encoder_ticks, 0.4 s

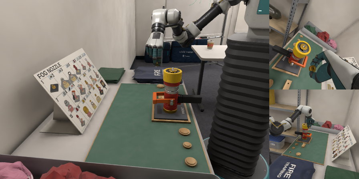R joints 18 39 107 49 -84 -7, 497 -365 243, 1 0 -100, 93 36 1, 17, tips 14 31 124, 24 61 125, 6 63 125, -10 43 56, -22 42 51. Torso joints 447. Base. Camera 1241 59 490, -72 -55 -42, -60 80 -2
2255,2496,3269,2610,1092,1967,17,14,31,124,24,61,125,6,63,125,-10,43,56,-22,42,51,447,0,0,2048

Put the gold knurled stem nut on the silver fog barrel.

2400,2322,3224,2565,923,1812,2,17,50,117,22,50,122,5,54,121,-10,44,56,-22,42,50,447,0,0,2048
